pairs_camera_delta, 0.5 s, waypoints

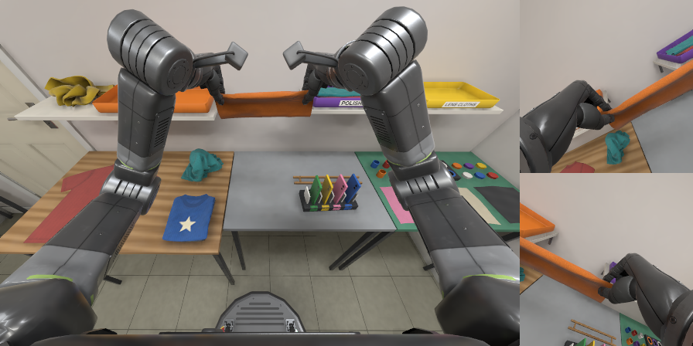R 116 -194 435, -10 29 95, 0 -96 29, 0, tips 16 36 125, 19 52 126, 6 45 63, -10 43 56, -22 42 51. L -99 -194 437, 11 29 95, 0 96 -29, 0, tips 15 -36 126, 19 -50 125, 7 -45 63, -10 -43 56, -22 -42 51. Base. Head 0 47. Camera 702, 0 -67 -74

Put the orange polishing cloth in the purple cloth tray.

R: position x=-3 y=+6 z=-13 rotation rx=+0.7 ry=+0.2 rz=-0.1 thumb thumb_x=+1 thumb_y=+16 thumb_z=-6 index index_x=+1 index_y=-14 index_z=-6 middle middle_x=+0 middle_y=-1 middle_z=+1 ring ring_x=+0 ring_y=+0 ring_z=+0 little little_x=+0 little_y=+0 little_z=+0 | L: position x=-3 y=+6 z=-13 rotation rx=+0.7 ry=+0.1 rz=-0.1 thumb thumb_x=+1 thumb_y=-18 thumb_z=-6 index index_x=+0 index_y=+13 index_z=-5 middle middle_x=+0 middle_y=+0 middle_z=+1 ring ring_x=+0 ring_y=+0 ring_z=+0 little little_x=+0 little_y=+0 little_z=+0 | base forward=+15 left=-33 turn_left=+0.0
